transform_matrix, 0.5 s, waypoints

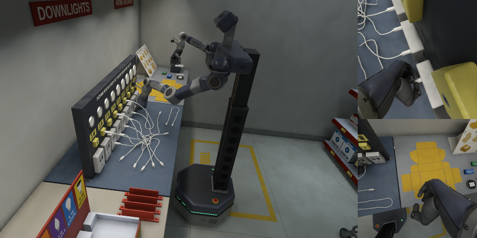R 355 -386 302, -27 51 -82, 69 -49 -53, 10, tips 17 29 106, 18 65 108, 6 43 75, -10 41 66, -21 39 59. L 615 -91 37, 40 -49 -78, 1 -85 53, 0, tips 14 -37 105, 18 -58 108, 6 -45 63, -11 -43 55, -22 -42 51. Base. Camera 227 1400 850, 3 -86 -50, -99 -8 8
right matrix: 0.667 0.694 -0.269 0.355 0.711 -0.487 0.506 -0.386 0.220 -0.529 -0.819 0.302; gripper: 0.010; thumb: 0.017 0.029 0.106; index: 0.018 0.065 0.108; middle: 0.006 0.043 0.075; ring: -0.010 0.041 0.066; little: -0.021 0.039 0.059
left matrix: 0.918 0.006 0.396 0.615 0.215 -0.848 -0.485 -0.091 0.333 0.531 -0.779 0.037; gripper: 0.000; thumb: 0.014 -0.037 0.105; index: 0.018 -0.058 0.108; middle: 0.006 -0.045 0.063; ring: -0.011 -0.043 0.055; little: -0.022 -0.042 0.051
base: 0.000 0.000 0.000

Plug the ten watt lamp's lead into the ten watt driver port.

right matrix: 0.585 0.779 -0.227 0.350 0.767 -0.440 0.466 -0.312 0.263 -0.447 -0.855 0.255; gripper: 0.009; thumb: 0.018 0.030 0.106; index: 0.017 0.065 0.108; middle: 0.006 0.043 0.074; ring: -0.010 0.040 0.066
left matrix: 0.916 -0.004 0.401 0.616 0.210 -0.847 -0.488 -0.090 0.341 0.531 -0.776 0.038; gripper: 0.008; thumb: 0.015 -0.030 0.105; index: 0.018 -0.064 0.108; middle: 0.006 -0.044 0.063
